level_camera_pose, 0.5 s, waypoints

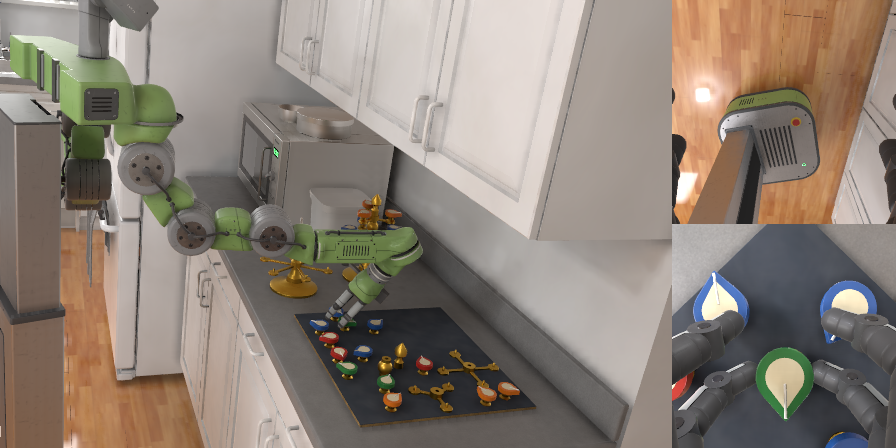R 121 843 1652, -45 87 20, 41 0 91, 46, tips 18 -31 146, 18 31 146, -18 24 145, -18 -24 146. L -680 857 2136, 0 100 0, 92 0 39, 126, tips 18 74 147, 18 -74 147, -18 -74 147, -18 74 147. Base. Camera 893, 4 35 94, 99 -13 0
R530711663455587520541500591046t500500500i500500500m500500500r500500500 L330714784500600500592500539126t500500500i500500500m500500500r500500500 B500500500

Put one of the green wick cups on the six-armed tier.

R518697676472587541582500557046m500483494r500517494
